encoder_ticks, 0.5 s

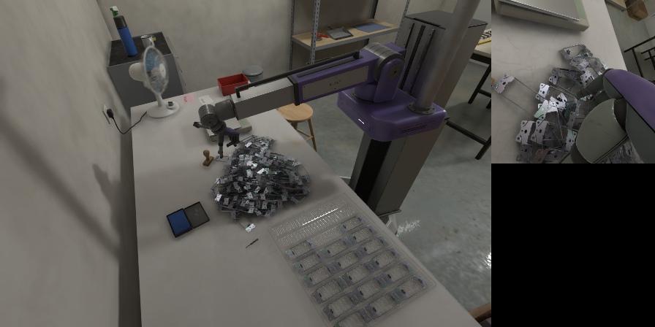R joints 1 83 209 -14 -106 129, 676 -53 104, 4 24 -97, -69 -70 -20, 64, tips 15 -9 122, 16 103 119, 6 36 87, -8 31 78, -18 32 70. Torso joints 658. Base. Camera 753 825 819, -12 -73 -68, -97 24 -9
2061,2992,209,1887,847,3517,64,15,-9,122,16,103,119,6,36,87,-8,31,78,-18,32,70,658,0,0,2048

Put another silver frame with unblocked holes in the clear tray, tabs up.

2061,2996,219,1861,849,3515,42,15,7,119,14,89,120,6,37,87,-9,31,77,-17,33,70,658,0,0,2048
